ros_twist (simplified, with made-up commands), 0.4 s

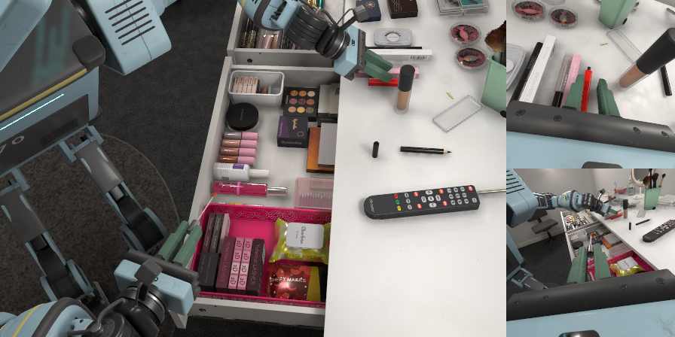R 509 112 969, -49 86 -17, 87 49 0, 11. L 360 698 804, 59 58 -56, 71 -71 1, 22. Camera 962 -23 1748, -50 30 -81, 61 79 -9

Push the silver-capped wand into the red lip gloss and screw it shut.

right_twist: {linear: {x: 0.000, y: 0.000, z: 0.000}, angular: {x: 0.00, y: 0.00, z: 0.00}}
right_gripper: {position: 0.000}
left_twist: {linear: {x: 0.008, y: 0.005, z: -0.059}, angular: {x: -0.01, y: 0.00, z: 0.01}}
left_gripper: {position: 0.022}
